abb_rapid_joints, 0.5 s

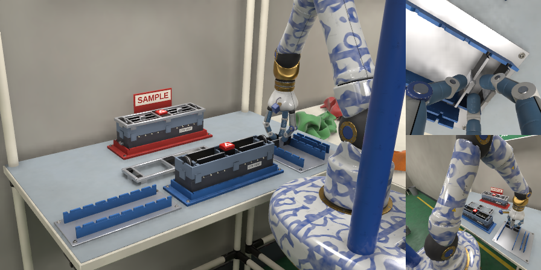R joints 9 26 -17 113 11 42 -31, 445 -163 48, 0 0 -100, 100 -2 0, 19, tips 0 -17 147, 15 9 147, -15 9 147. Torso joints 525. Base. Camera -449 839 563, 73 -57 -37, -61 -79 2
MoveAbsJ [9.2,25.6,-16.6,113.4,10.7,42.3,-31.3], vmax, fine, tool0;
g_MoveTo 18.9;
Set_thumb [0.0,-17.4,146.6];
Set_index [14.9,8.9,146.9];
Set_middle [-14.9,9.1,146.9];
Set_torso [525.1];
Set_base [0.0,0.0,0.0];

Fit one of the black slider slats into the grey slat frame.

MoveAbsJ [9.2,25.5,-16.6,113.5,10.8,42.1,-31.3], vmax, fine, tool0;
g_MoveTo 0.0;
Set_thumb [0.0,-12.5,146.6];
Set_index [9.9,5.9,146.9];
Set_middle [-9.9,6.1,146.9];
Set_base [0.0,-0.1,0.0];
